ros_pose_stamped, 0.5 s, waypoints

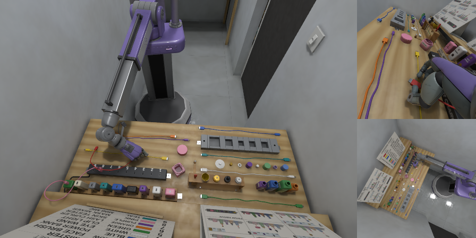R 749 -92 11, -17 12 -98, 58 81 0, 9, tips 17 28 104, 18 67 105, 6 36 86, -8 32 78, -18 32 70. Base. Camera 1134 92 891, -55 4 -83, 9 100 -2
pose: {position: {x: 0.7486, y: -0.0922, z: 0.0114}, orientation: {x: -0.305, y: -0.946, z: -0.032, w: 0.100}}
gripper: {position: 0.0088}
thumb: {thumb_x: 0.0172, thumb_y: 0.0278, thumb_z: 0.1041}
index: {index_x: 0.0178, index_y: 0.0673, index_z: 0.1054}
middle: {middle_x: 0.0063, middle_y: 0.0359, middle_z: 0.0862}
ring: {ring_x: -0.0083, ring_y: 0.0317, ring_z: 0.0779}
little: {little_x: -0.0181, little_y: 0.0322, little_z: 0.0700}
base: {forward: 0.0000, left: 0.0000, turn_left: 0.000}

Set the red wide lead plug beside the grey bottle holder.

pose: {position: {x: 0.7487, y: -0.0906, z: -0.0053}, orientation: {x: -0.303, y: -0.947, z: -0.032, w: 0.100}}
thumb: {thumb_x: 0.0172, thumb_y: 0.0284, thumb_z: 0.1044}
index: {index_x: 0.0178, index_y: 0.0671, index_z: 0.1054}
middle: {middle_x: 0.0062, middle_y: 0.0361, middle_z: 0.0864}
ring: {ring_x: -0.0083, ring_y: 0.0316, ring_z: 0.0774}
little: {little_x: -0.0177, little_y: 0.0326, little_z: 0.0703}
